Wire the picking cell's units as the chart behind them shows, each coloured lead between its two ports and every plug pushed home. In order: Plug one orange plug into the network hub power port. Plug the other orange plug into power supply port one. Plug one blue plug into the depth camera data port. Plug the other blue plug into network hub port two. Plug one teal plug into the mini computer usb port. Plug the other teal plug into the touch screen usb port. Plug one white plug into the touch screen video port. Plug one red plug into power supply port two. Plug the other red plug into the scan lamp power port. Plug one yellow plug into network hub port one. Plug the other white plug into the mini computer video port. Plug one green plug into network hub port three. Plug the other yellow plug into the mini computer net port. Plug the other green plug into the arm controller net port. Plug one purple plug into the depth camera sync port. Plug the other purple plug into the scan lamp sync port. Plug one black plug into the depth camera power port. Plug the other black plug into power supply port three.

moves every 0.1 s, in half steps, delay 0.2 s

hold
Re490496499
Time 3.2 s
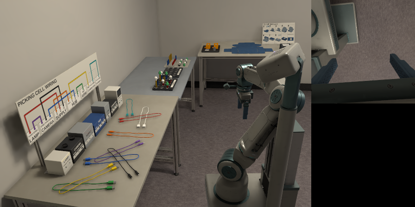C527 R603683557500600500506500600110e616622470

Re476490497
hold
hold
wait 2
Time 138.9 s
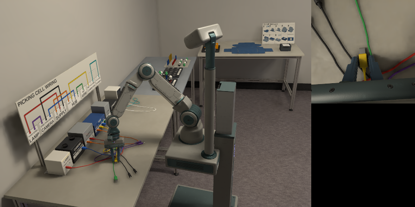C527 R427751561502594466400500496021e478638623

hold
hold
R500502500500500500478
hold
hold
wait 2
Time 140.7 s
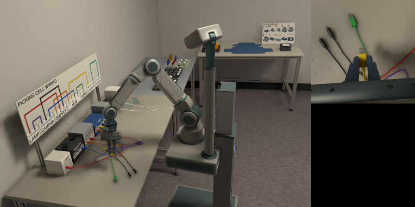C527 R425727546498593462400500506014e487630616

R491416420490520502500
R493420424492516500500
R493434435493512502500
R494450452496508502500
R496472475
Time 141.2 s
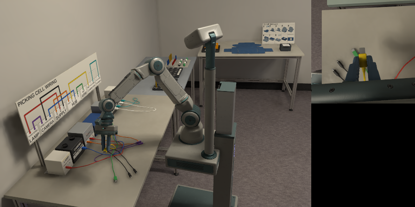C527 R423707526491590457402500522014e492626607

R500490492500502500500
R500500500
hold
hold
hold
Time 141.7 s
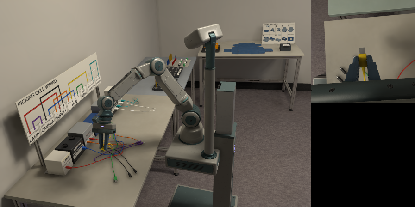C527 R422703523489589456403500524014e492625605

hold
hold
R515492519500504500500
R532484542500506500500
R552472568499512501500
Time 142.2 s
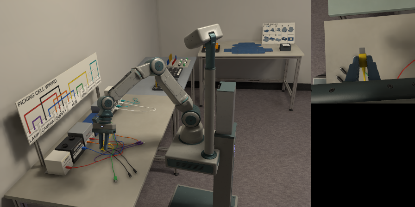C527 R423703523489589456403500524014e492625605

R563466586499516499500
R571462595501518499500
R572462599501520499500
R573466602500522500500
R568468604500522500500
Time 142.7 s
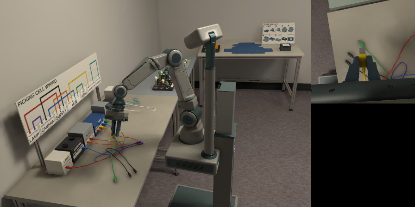C527 R438695544483589458407500537014e517615608

R562470608500524497500
R556474614500526497500
R551478620500526500500
R550482622500526500500
R541488625501528499500
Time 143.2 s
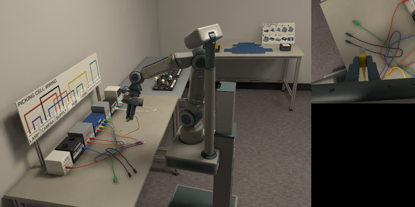C527 R455687576473589463419500559014e556615587

R533492628501530499500e514506478
R529496630501530499500e496502486
R525500632500530497500e484496500
R519504635501530499500e472492513
R512508637501532499500e465488525
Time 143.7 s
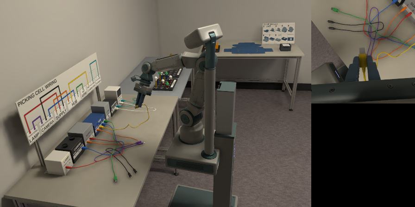C527 R464686609464589471438500578014e560616582

R507516634501532499500e458486538
R501522635501532499500e453484550
R494528634501532499500e448484561
R485536631500530500500
R476546626501530501500
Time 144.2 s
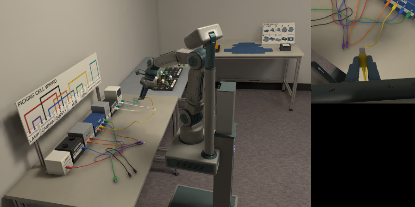C527 R465689640459589481460501591014e551613589

R467554621503530500500
R457564612501530499500
R448572604500530500500
R440578594501528501500
R437580586503526500500
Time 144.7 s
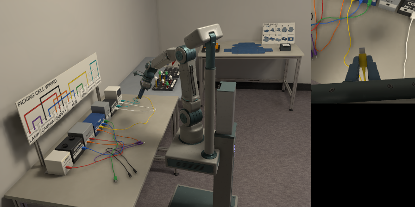C527 R456705673455589493488501599014e533613617

R433584582503526500500
R430584579501526501500
R422582573501524501500
R414580563500522500500
R402576550501520499500
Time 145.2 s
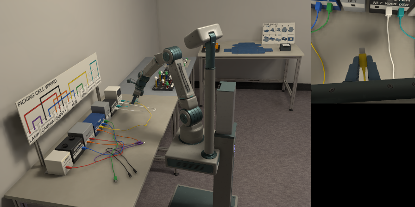C527 R438726694455589504511501599014e514622640

R398570540503518500500
R403558528
R413546522501506501500
R439526515
R462512506
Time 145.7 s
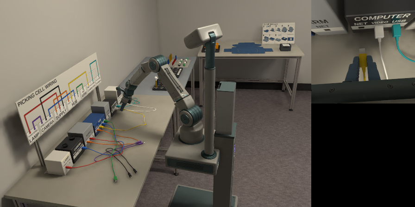C527 R414743704456589510524500597014e493638650

R482502502
hold
hold
hold
R495500503500500503500
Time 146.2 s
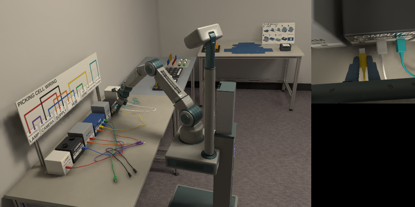C527 R409744705456589511524500597014e489641651

R488500505500502506500
R488500505
R487500502501500501500
R489500501
R490500502
R486500504
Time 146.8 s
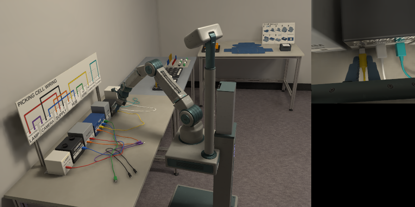C527 R407744706454588512525500597014e489642652

R479500505
R476500506
R476500506
hold
R485500502
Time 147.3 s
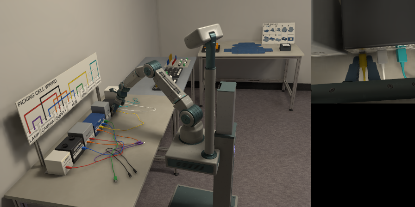C527 R404744707455589511525500597014e486645652

hold
hold
R494500500
R501500499
R503500500
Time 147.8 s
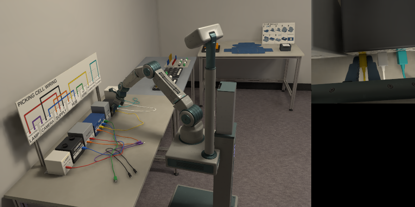C527 R403744707455589511525500597014e485645651

hold
hold
R501500499500500500514
hold
hold
hold
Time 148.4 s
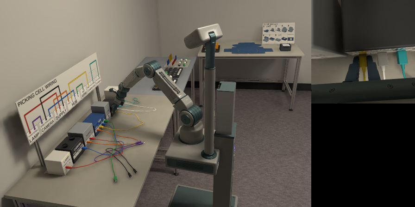C527 R403744707454588512525500597028e486644651

R507486498
R518466492
R529450467500494500500
R536446430499486499500
R531458396499476499500
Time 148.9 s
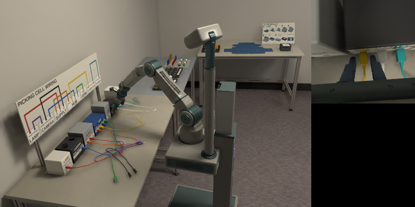C527 R406740705454588512525500597028e490639649

R520478376500470500500
R512494366500464500500
R512496360499460499500
R512496360499458499500
R513496362499456499500
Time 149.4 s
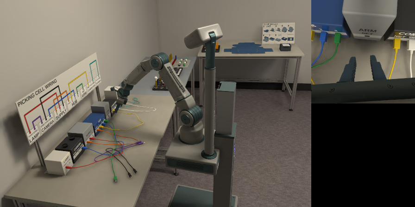C527 R412732676452588500499500600028e502627639

R513496362499454499500
R514496360500452497500
R514496360500450497500e505488467
R514496360499450499500
R516496362500450500500
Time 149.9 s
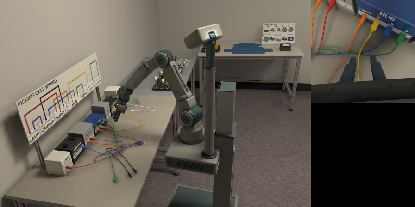C527 R415731643456588483463500593028e506623633

R516496364500450500500
R516496362499448499500
R515496363499448499500
R516496364500450500500
R518496366500450500500
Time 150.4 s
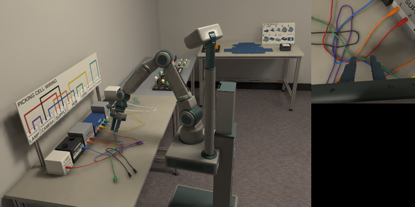C527 R420730606469589466425500566028e505621625

R518494366500452500500
R518494366501454499500
R516494364501456499500
R518496366500456500500
R516500367500460500500
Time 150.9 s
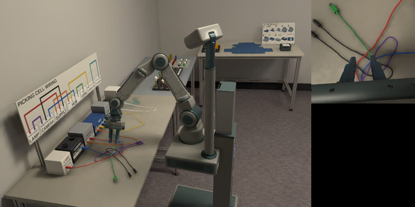C527 R425728566490589456403500523028e496624616

R515504369500462500500
R514524382500466500500
R513554407500472500500
R509566441500480500500
R503558473497488500500e463532481
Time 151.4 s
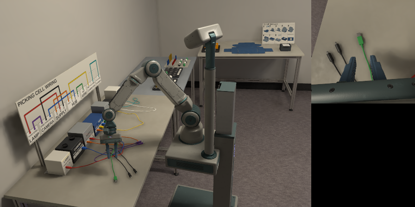C527 R429732533506589456401500488028e482633605

R501536493e481518491
R500516500e493506499
R500502500e499500501
hold
hold
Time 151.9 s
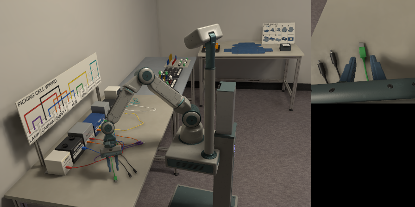C527 R430742527509589455402500481028e476637602

R505520486501492501500
R508540473501486501500
R507548474501488499500
R503540487500494500500
R503524497
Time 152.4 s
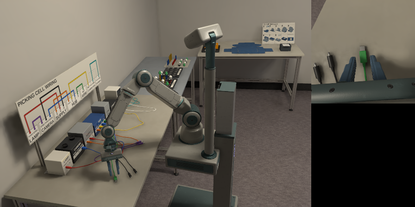C527 R431748524511589456403500474028e474640600

hold
hold
hold
R500500500500500500471
hold
hold
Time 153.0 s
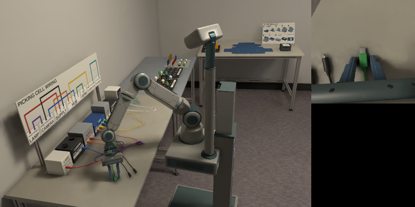C527 R431752523512589457404500473028e470643599

hold
R500486500
R499462501500502500500
R493428505500506500500
R485400508500514500500
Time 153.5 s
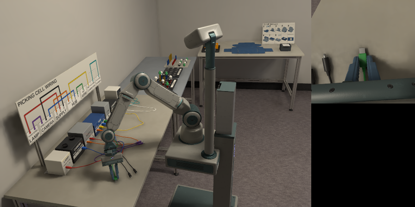C527 R431751523512589457404500473014e471643599

R471384514500518500500
R462378522500522500500
R462380536500524500500
R475382550500526500500
R495390563499528499500
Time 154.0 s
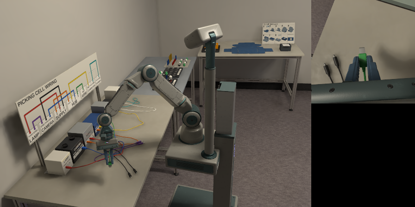C527 R426725526506589456401500486014e483632601

R517398574499530499500
R538410584500530500500
R552424589500530500500
R562436593501532499500
R568444595501532499500
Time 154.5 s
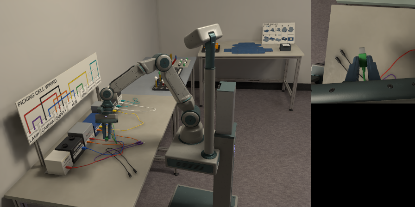C527 R427695546493589455401499515014e512616607

R571452601501534499500
R569462606500534500500
R562470611499534499500
R556478617500536497500
R553486622501536499500
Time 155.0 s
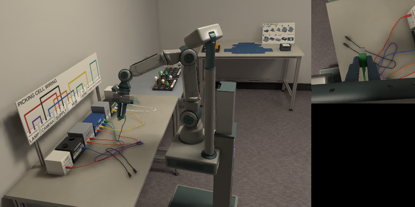C527 R445682572479589459410499545014e546612599

R549496626501536499500
R542504628501538499500
R533514631501538499500
R530520631501536499500
R529524633501536499500
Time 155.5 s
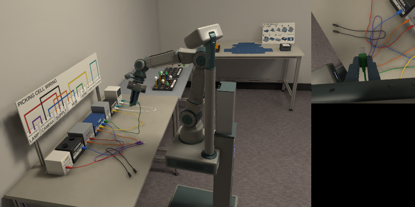C527 R457680604467589468431500572014e558614592

R522530635501538499500
R513538632501538499500
R501548629501536499500
R486560624503536500500
R468572614503534500500
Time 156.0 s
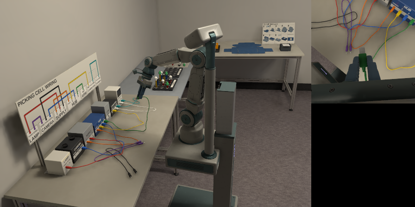C527 R463686635460589479455501589014e554613595

R452582599500534500500
R437588586500534500500
R428592572503532500500
R421594561503530500500
R417596554501530501500
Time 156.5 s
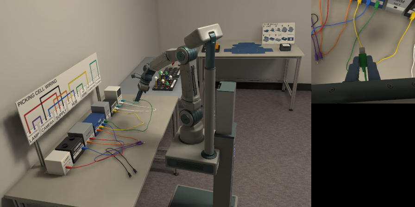C527 R453705663455589492485501599014e535612612

R412594553501528501500
R408590549503526500500
R403584543503524500500
R396578536501522501500
R397568529500516500500
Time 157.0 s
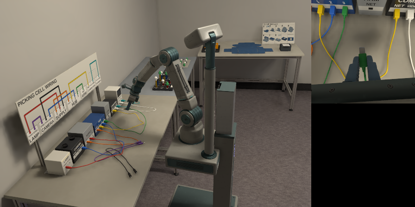C527 R429730678455589506513500599014e505623633

R406554524500510500500
R429536517
R454518510
R475508504
hold
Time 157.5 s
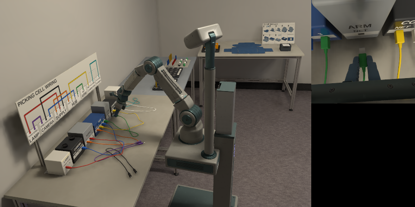C527 R407744685456589510524501597014e486636638

hold
hold
R493500502501500499500
R485500505501502496500
R483502504
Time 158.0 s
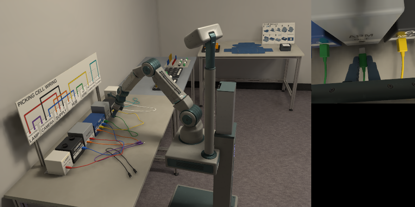C527 R405744685456589510524500597014e486637638

R489500503
R492500503
R489500503
R483500504
R478500504
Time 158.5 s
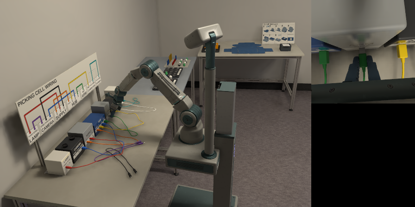C527 R401744686458590511525500597014e482639636

R476500506
R476500506
R476500506
hold
hold
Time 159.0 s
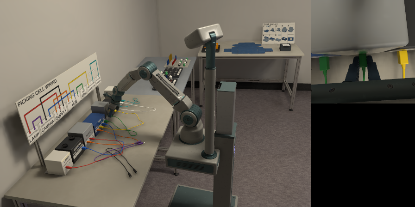C527 R398744687459591510525500597014e480641636

R493500502
R501500499
R503500497
R501500499
R501500499
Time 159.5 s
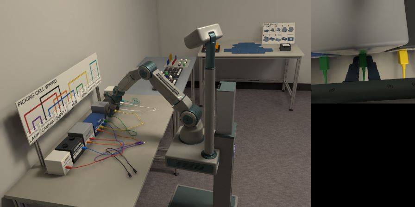C527 R399744687458590511525499597014e480641636

hold
R501500499500498500510
hold
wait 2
R503496500
R512478495
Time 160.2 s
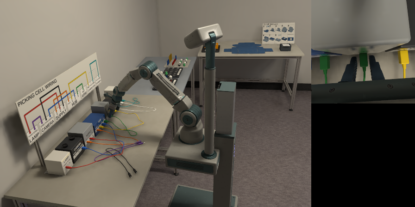C527 R399744687458590511524499597024e481640637

R526456486499504501500
R545444462499522501500
R557446436500542500500
R557464417499558499500e528452381
R553482413499566499500e521468380
